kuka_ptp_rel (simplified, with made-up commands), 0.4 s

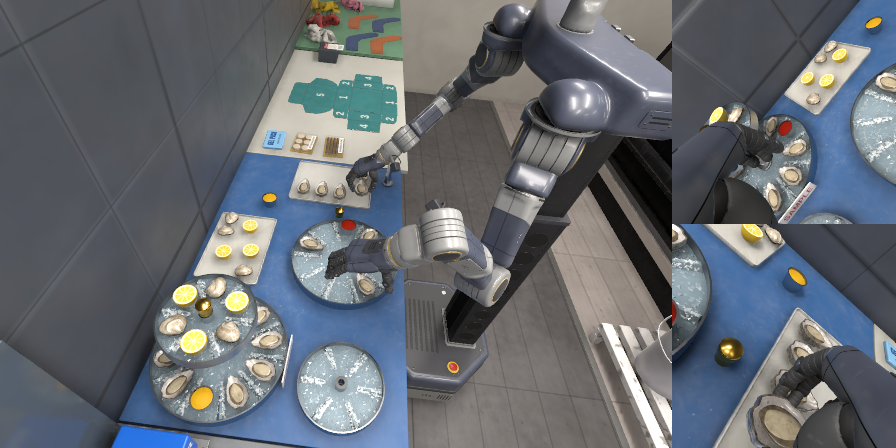R joints 77 41 -129 105 -2 -59 65, 396 -151 77, 0 0 -100, 100 2 0, 43, tips 15 18 124, 23 76 125, 6 76 125, -10 40 58, -22 41 52. L joints 66 31 -22 110 48 -110 -36, 393 389 304, 0 0 -100, -94 34 0, 96, tips 15 12 123, 21 -106 124, 4 -106 125, -13 -107 122, -28 -104 102. Torso joints 725. Base. Camera 442 818 910, 2 -68 -73, -99 -10 6

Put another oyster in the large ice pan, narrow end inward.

R: PTP_REL {A1 -13.51, A2 -1.13, A3 3.42, A4 2.57, A5 3.78, A6 -0.69, A7 -9.05}
R: GRIP(28.3)
R: SET_ring({ring_x -0.4, ring_y 1.1, ring_z -1.1})
R: SET_little({little_x -0.3, little_y 0.9, little_z -1.0})
L: PTP_REL {A1 -0.01, A2 0.02, A3 0.00, A4 0.04, A5 0.02, A6 -0.03, A7 0.05}
